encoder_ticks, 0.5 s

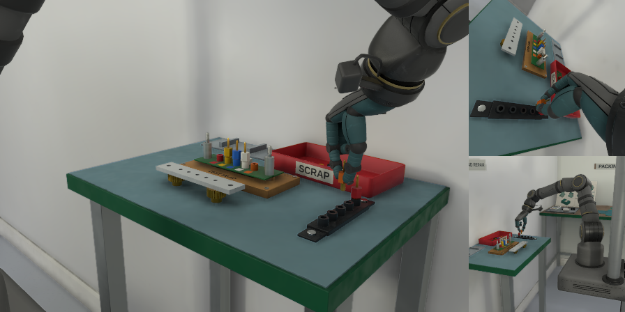R joints 69 32 54 93 12 60 -84, 481 -103 52, 0 0 -100, 53 85 -1, 1, tips 13 30 104, 14 50 105, 6 37 56. Torso joints 385. Base. Camera 39 -319 206, 72 64 -27, 67 -74 0
2836,2410,2667,3101,2185,2736,1091,1,13,30,104,14,50,105,6,37,56,385,0,0,2048

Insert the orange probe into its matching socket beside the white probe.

2766,2182,2702,3232,2277,2578,1393,0,15,39,101,15,41,102,6,38,52,385,0,0,2048
